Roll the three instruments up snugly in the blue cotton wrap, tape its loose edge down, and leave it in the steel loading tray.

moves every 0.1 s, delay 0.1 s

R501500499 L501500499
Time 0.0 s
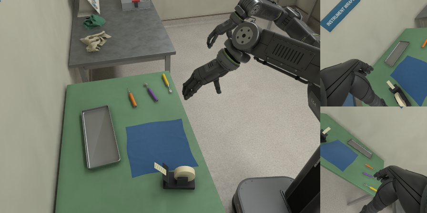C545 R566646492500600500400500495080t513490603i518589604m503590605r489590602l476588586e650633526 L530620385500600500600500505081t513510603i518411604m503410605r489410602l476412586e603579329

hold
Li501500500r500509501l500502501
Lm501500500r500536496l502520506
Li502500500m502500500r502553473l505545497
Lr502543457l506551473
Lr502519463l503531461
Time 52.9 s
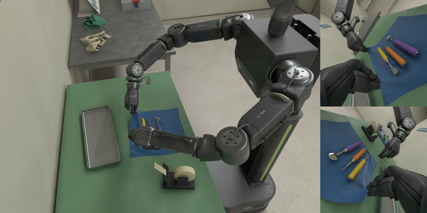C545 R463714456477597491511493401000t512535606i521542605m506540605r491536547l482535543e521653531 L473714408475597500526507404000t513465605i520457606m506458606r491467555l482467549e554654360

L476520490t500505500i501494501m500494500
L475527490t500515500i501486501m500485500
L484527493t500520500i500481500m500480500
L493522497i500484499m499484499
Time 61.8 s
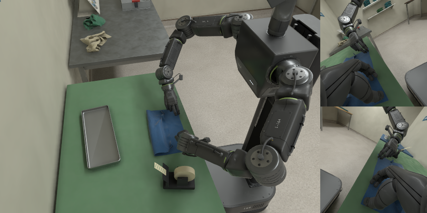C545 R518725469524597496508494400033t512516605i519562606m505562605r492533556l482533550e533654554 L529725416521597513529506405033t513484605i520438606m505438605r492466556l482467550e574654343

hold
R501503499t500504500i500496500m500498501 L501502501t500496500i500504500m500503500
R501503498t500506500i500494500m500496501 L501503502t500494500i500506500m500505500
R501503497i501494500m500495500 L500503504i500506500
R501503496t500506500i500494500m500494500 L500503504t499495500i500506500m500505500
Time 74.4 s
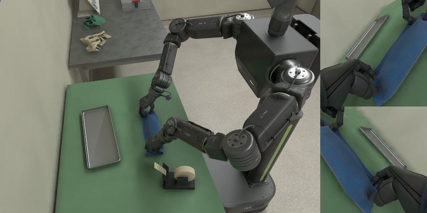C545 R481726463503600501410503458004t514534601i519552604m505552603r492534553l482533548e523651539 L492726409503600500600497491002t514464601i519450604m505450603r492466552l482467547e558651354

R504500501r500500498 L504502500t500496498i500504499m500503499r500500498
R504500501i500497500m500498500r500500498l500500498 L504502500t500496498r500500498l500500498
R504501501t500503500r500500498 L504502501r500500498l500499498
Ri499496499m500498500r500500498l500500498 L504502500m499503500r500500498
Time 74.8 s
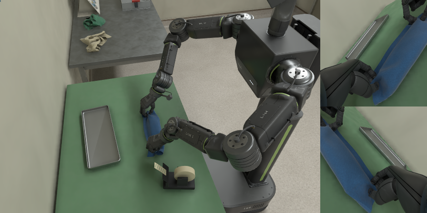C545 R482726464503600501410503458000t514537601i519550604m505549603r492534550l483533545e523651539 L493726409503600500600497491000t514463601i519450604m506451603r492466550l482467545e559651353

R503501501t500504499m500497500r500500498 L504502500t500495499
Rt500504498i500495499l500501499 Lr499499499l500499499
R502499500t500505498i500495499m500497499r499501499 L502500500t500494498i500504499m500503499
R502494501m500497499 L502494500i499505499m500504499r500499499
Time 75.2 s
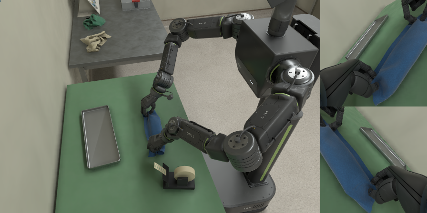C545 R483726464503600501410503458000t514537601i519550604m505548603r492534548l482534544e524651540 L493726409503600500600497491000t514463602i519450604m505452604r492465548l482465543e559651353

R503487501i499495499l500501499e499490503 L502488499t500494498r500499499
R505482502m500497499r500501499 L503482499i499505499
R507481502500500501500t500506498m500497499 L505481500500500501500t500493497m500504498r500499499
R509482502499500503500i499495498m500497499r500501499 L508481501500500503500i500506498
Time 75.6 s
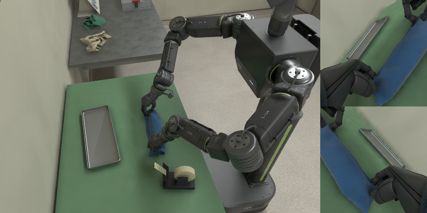C545 R484721464503600501410503458000t514537602i519549605m505547603r491535547l482535543e524647541 L494722409503600500600497491000t514464602i519451605m505453604r492464547l482465543e560648352

R511483502498500504500 L511483501501500504500m500504498
R514484502498500505500t500507498i499494498m500497499 L514484502501500505500t500492497
R516487503498500505500 L516486502501500505500
R518490503498500505500 L518490503500500505500e509496491
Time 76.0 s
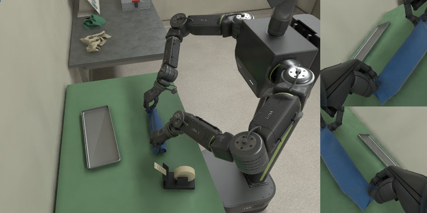C545 R488715465498600499409498458000t514537602i519549605m505547604r491536547l482535543e525646545 L497715409498600500600502491000t514464602i520451604m505453604r492464547l482465543e563647348

R518493503498500504500t500507497m500496498 L518493503500500505500e509499492
R513496502 L513497502
R507499501499500501500
L502500500
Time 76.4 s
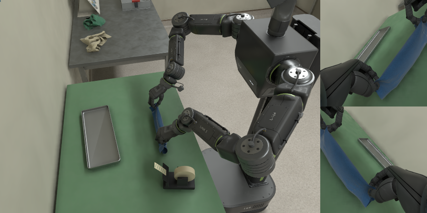C545 R493713466494600497410493458000t514537602i519549605m506547604r491536547l482535543e527647548 L502713410493600500599507491000t514464602i520451605m505453604r492464547l482465543e566647346

hold
hold
hold
hold
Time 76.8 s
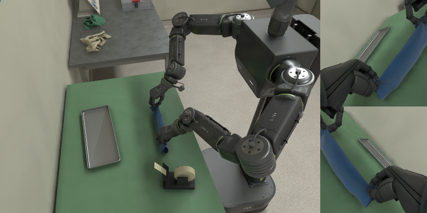C545 R493713466494600497410493458000t514537602i519549605m506547604r491536547l482535543e527647548 L502713410493600500599507491000t514464602i520451605m505453604r492464547l482465543e566647346

R502500501 L502501500
R509502502499500502500 L509503502501500502500
R518504503499500503500e505505506 L518505503501500504500
R525508504498500505500e507509507 L525509504501500505500
R526511504498500505500e508512507 L526511504500500506500
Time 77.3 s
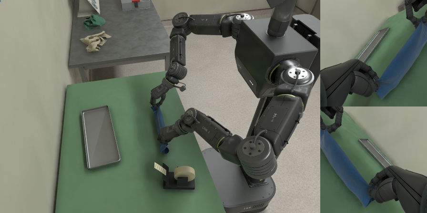C545 R496714466492600496410491458000t514537602i519549605m506547604r491536547l482535543e529649550 L506714411490600501599510491000t514464602i520451605m505453604r492464547l482465543e568649345

R524515504498500505500e508514507 L524515503500500505500
R521516504498500504500 L522516504500500504500
R520516504498500503500 L520517503501500503500
R519516503499500502500 L519516503501500503500
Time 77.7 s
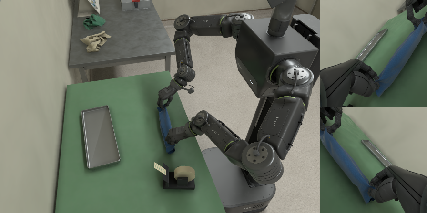C545 R504718468486599494411485458000t514537602i519549605m506547604r491536547l482535543e531654552 L514719412485599501598515491000t514464602i520451605m505453604r492464547l482465543e572654344

R518515503 L518514503
R516512503 L516512503
R511508502 L511508502
hold
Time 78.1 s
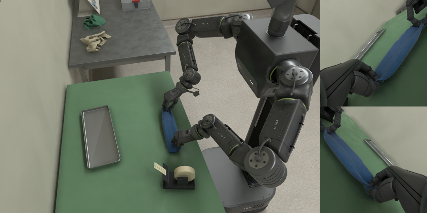C545 R510723469485599493411483458000t514537602i519549605m506547604r491536547l482535543e533657553 L519723413483598502598518492000t514464602i520451605m505453604r492464547l482465543e575658344

hold
R501501500 L501501500
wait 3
Rt500505498i500495498m499497499r500500501l500500501 Lt500494498i499504499m500503499r500500501
Rt499495501i500502500m500504501r500499503 Lt499504500i500498500m500496500r500501503l500500501
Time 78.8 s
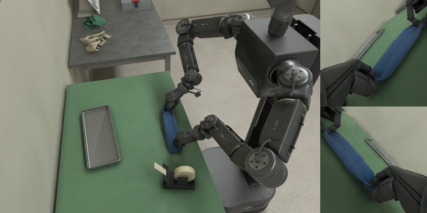C545 R510724469485599493411483458000t514537602i519549605m505547604r491536547l482535543e533658553 L520724413483598502598517492000t514464602i520451605m505453604r492464547l482465543e575658344

Rt498484502i501509500m500511501r500498507l501499504 Lt499515502i500491501m500489501r500502507l500501504
Rt498481502i500512501m500513501r500499505l501498506 Lt499518502i500488501m500487501r500501505l501502506
hold
Ri500506500r500500502 Lr500500502l500501503
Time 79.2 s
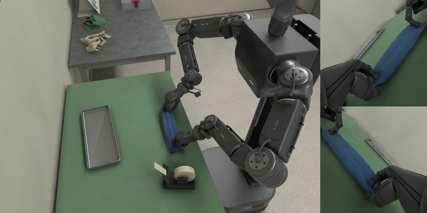C545 R510724469485599493411483458026t512520604i520559605m505560605r492534553l482533548e533658553 L520724413483598502598517492027t513479604i520440606m505440605r492465553l482467548e575658344

Rl500500502
Ri500503500l500500501 Ll500500501
Ri500501500r500500501 Lr500500501
hold
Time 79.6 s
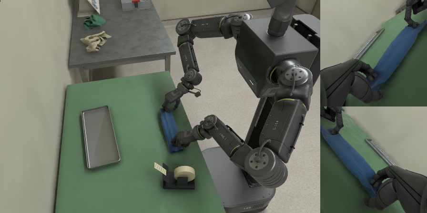C545 R510724469485599493411483458031t512518604i520562605m505561605r492534555l482533550e533658553 L520724413483598502598517492030t513482604i520439606m505439605r492466555l482467550e575658344

R501495500 L501495500
R501486501 L501486500e498490497
R500473505i500499500 L502473495
R499462512e504474518 L503462488
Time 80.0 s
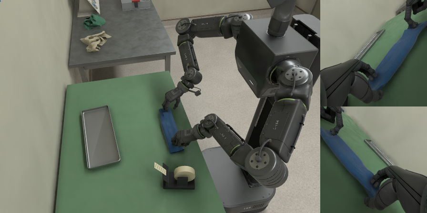C545 R510719469485599493411483458031t512518604i520562605m505561605r492534555l482533550e533656554 L520720413483598502598517491031t513482604i520439606m505439605r492466555l482467550e575655343

R499463515e507474519 L504463485
R500476511e505482513 L503476490
hold
L500499499
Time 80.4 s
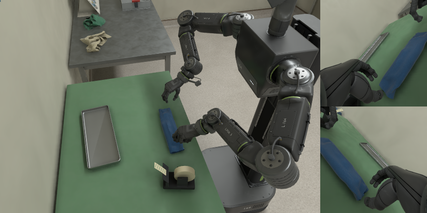C545 R510710473485599493411483458031t512517604i520561605m505561605r492534555l482533550e535649559 L521710409483598502598518491031t513482604i520439606m505439605r492466555l482467550e579649339

hold
hold
hold
L499479498499500498500t500503500i500497500m500497500
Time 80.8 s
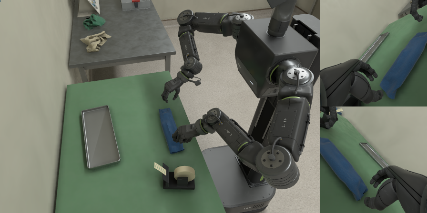C545 R510710473485599493411483458031t512517604i520561605m505561605r492534555l482533550e535649559 L521710409483598502598517492031t513482604i520439606m505439605r492466555l482467550e579649339

L496458496499499496500t500504500i500496500m500496500
L492442491499499495500t500504500
L488442485500499494500e506462493
L479454473500499494500
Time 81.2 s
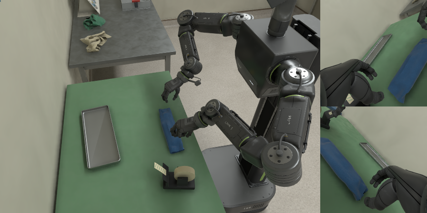C545 R510710473485599493411483458031t512517604i520561605m505561605r492534555l482533550e535649559 L518694406488599501599512493038t513486604i520435606m505435605r492466555l482467550e580640337

L470469462500499493500
L464485454500498493500
L462494450499498494500
L461498450499498494500
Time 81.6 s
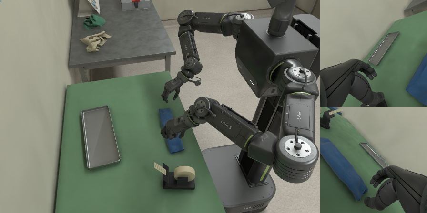C545 R510710473485599493411483458031t512517604i520561605m505561605r492534555l482533550e535649559 L507685392497600501600504494039t513486604i520435606m505435605r492466555l482467550e583633335

L461501450499499494500
L463508453499498492500
L467516458499497490500
L479515472499498492500e482499508
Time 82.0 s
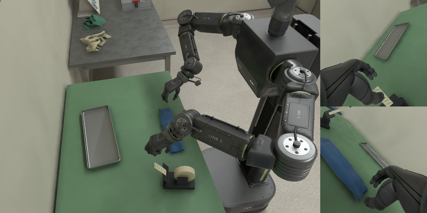C545 R510710473485599493411483458031t512517604i520561605m505561605r492534555l482533550e535649559 L494687375506600500600494496039t513486604i520435606m505435605r492466555l482467550e580632336

L490509487
L499503497499500499500
hold
L501501501
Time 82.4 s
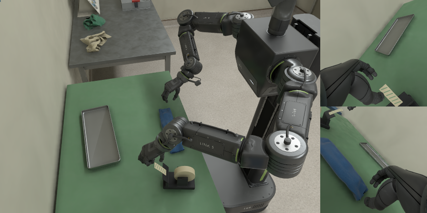C545 R510710473485599493411483458031t512517604i520561605m505561605r492534555l482533550e535648559 L492689371510599500599490497039t513486604i520435606m505435605r492466555l482467550e577632337

L501503501t500496500i500503500m500502500
L503511502500499500500t500494500i500506500m500505500
L505520502500498500500
L505525502500498500500t500496500i500506500m500505500
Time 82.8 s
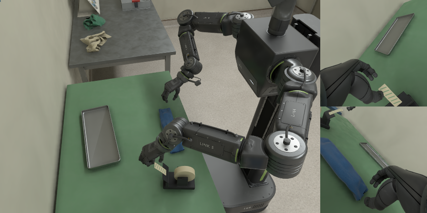C545 R510710473485599493411483458031t512517604i520561605m505561605r492534555l482533550e535648559 L492692372510599500599490498029t513482604i520440606m505439605r492466555l482467550e577633338

L504524501t500496500i500506500m500504500
L503516501i500506500m500505500
Lt500496500i500506499m500505500
Lt500496500i500506499m500505500
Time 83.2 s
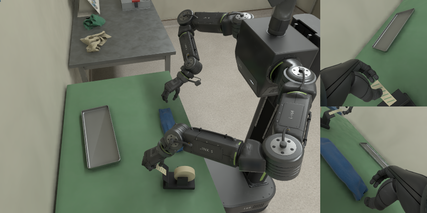C545 R510710473485599493411483458031t512517604i520561605m505561605r492534555l482533550e535648559 L493699372510599500599490499019t513478604i520447605m505445605r492466555l482467550e577635338

Lt500496500i500506500m500505500
Lt500496500m500505500
Lt500496500i500504500m500505500
Lt500496500i500506500m500505500
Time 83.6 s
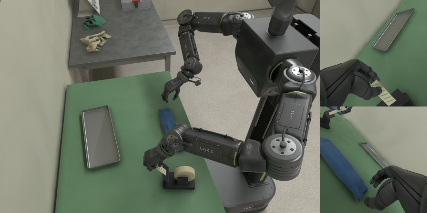C545 R510710473485599493411483458031t512517604i520561605m505561605r492534555l482533550e535648559 L493699372510599500599490499008t513473604i520453605m505451605r492466555l482467550e577635338

Lt500495500m500505500
Lt500495500i500505499m500505500
Lt500495500i500506498m500505500
Lt499495500m500505500
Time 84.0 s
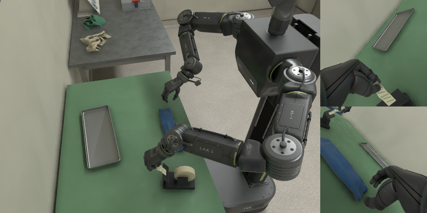C545 R510710473485599493411483458031t512517604i520561605m505561605r492534555l482533550e535648559 L493699372510599500599490499000t513468605i520459605m505457605r492466555l482467550e577635338

Lt500494500m500505500
L503499500t500493499
L506497500t500492499i499501500m500503499
L510494500t500490497i498503499m499506497
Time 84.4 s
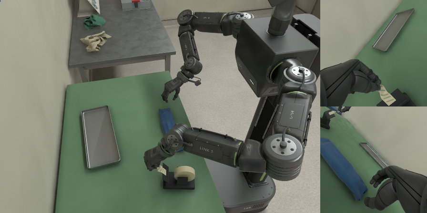C545 R510710473485599493411483458031t512517604i520561605m505561605r492534555l482533550e535648559 L494698372510599500599490499000t513467606i521460605m506458607r492466555l482467550e578635337

L513493500t501485495i497505498m499509495r500500498l500500498
L516493500t501481494i497508497m498510495l501500498
L517493500r500500498
L518493500r500500498l501500498
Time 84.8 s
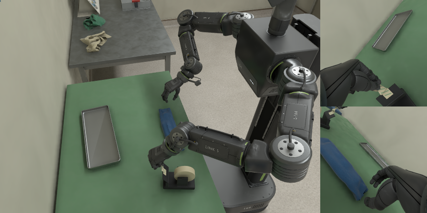C545 R510710473485599493411483458031t512517604i520561605m505561605r492534555l482533550e535648559 L499696372510599500599490499000t512464606i521461605m504459607r492466553l483467548e582635335

L518492500r500500498
L517489500r500500498l500500498
L514485500r500500498l500500498
L510479501r500500498
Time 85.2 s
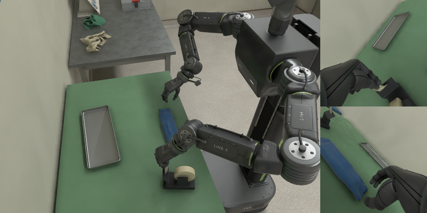C545 R510710473485599493411483458031t512517604i520561605m505561605r492534555l482533550e535648559 L504692372510599500599490499000t511464605i521462604m503460606r492466551l483467546e587633333

L505475501r500500498l500500498
L498470501r500500498l500499498
L494468500e496488502
L494476500r499499499e495490502
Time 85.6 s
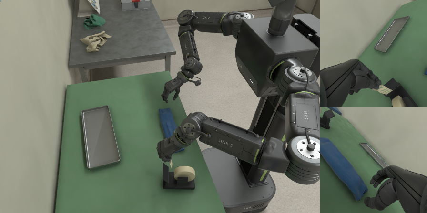C545 R510710473485599493411483458031t512517604i520561605m505561605r492534555l482533550e535648559 L504682372510599500599490499000t511464605i521462604m503460606r492466548l482466544e588631333

Ll500499499e498493501
hold
Lr500499499
Ll500499500
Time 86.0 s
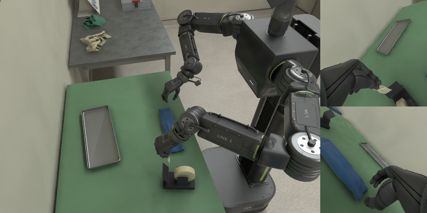C545 R510710473485599493411483458031t512517604i520561605m505561605r492534555l482533550e535649559 L503679372511599500599489499000t511464605i521462604m503460606r491465548l482465543e587629334

Lr500499499
hold
hold
hold
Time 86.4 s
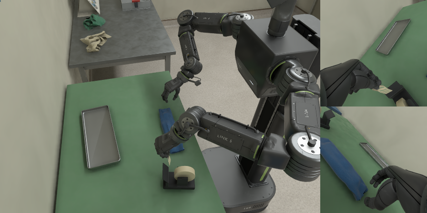C545 R510710473485599493411483458031t512517604i520561605m505561605r492534555l482533550e535649559 L503679372510599500599490499000t511463605i521462604m503460606r491464547l482465543e587629334

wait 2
R496502509500494500500 L506505519500500501500
R490504518500489499500 L511511538500500503500
R485505526501485499500 L515516553500500504500
R484505529501483499500 L516517557500500504500
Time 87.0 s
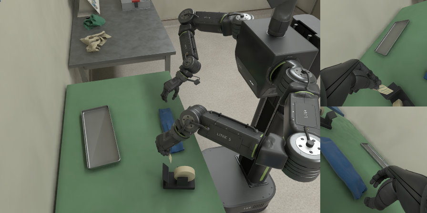C545 R508710476486599492414484451031t512517604i520561605m505561605r492534555l482533550e539646564 L505681379509600500600491499000t511463605i521462604m503460606r491464547l482465543e585630334

R485505528501483499500 L516517556500501503500
R486505526500484498500 L515517556500501503500e470506513
R490503518500489499500 L515517556501501504500e467506517
L515517556501501504500
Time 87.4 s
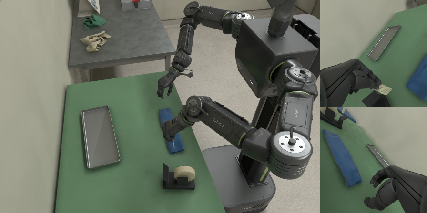C545 R502712486489599491425486435031t512517604i520561605m505561605r492534555l482533550e546641571 L510687399505600499600495499000t511463605i521462604m503460607r491464547l482465543e575632339

L516517556501501504500
L516516556501501504500e458503532
L516517556500500504500e453494539
L516517556500500504500e451483548
